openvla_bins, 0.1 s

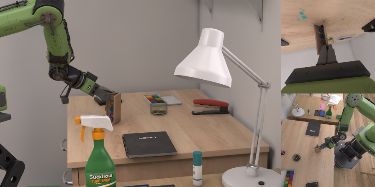R -130 11 1752, 69 44 57, -50 -27 82, 6. Camera 518, -3 -97 -23

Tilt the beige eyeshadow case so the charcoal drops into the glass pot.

129 128 127 128 126 127 1
